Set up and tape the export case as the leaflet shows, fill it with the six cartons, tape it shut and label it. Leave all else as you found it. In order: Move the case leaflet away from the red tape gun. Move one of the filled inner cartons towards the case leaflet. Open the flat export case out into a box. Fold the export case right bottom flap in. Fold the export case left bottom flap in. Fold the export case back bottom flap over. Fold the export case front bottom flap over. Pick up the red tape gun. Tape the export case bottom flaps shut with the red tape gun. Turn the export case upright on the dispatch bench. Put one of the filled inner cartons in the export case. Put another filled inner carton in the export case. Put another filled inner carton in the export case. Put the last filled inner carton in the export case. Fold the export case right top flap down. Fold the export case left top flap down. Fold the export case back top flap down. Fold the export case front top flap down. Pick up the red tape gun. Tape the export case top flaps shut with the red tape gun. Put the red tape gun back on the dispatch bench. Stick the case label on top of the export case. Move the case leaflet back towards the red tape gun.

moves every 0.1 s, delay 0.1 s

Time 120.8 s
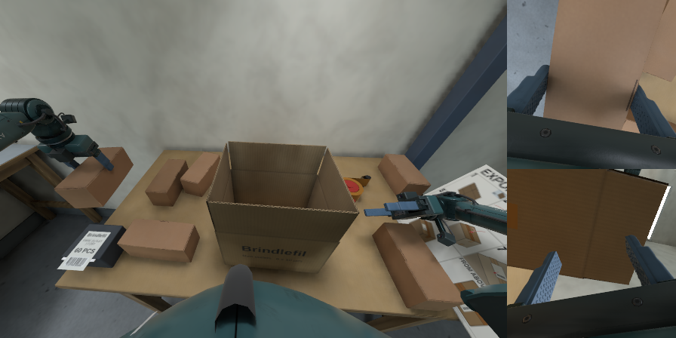C541 R584598319400500496502409458076e629554261 L367594357499598517600500507089e378545273 E496541

hold
hold
hold
hold
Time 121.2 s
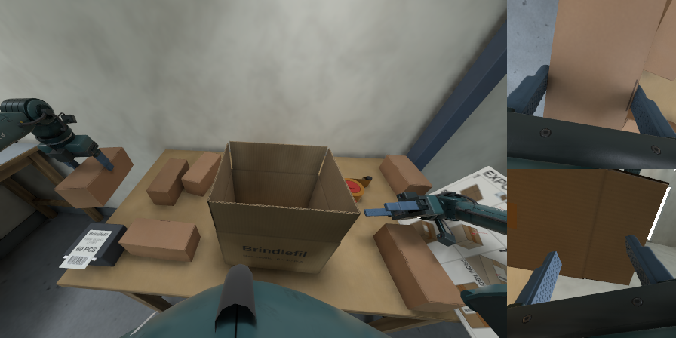C541 R584598319400500496501409458076e629554261 L368594357499598517600500507089e379545273 E496541

hold
L517482510505504496500
L535465521510508492500
L544455526513510491500
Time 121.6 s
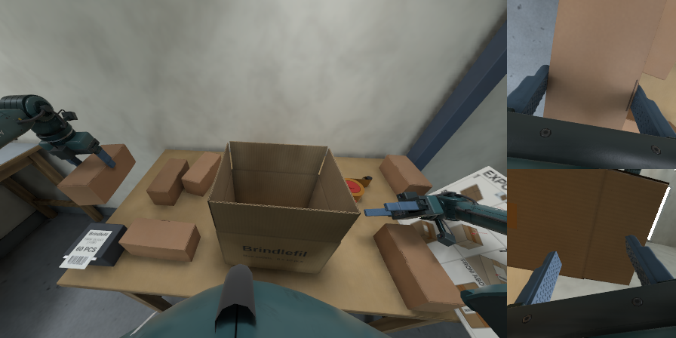C541 R584598319400500496501409458076e630554261 L372590360503598522600496503089e379545273 E496541

L544456525512510491500
L543455525512511490500
L544455525513511490500
L543455524513510490500
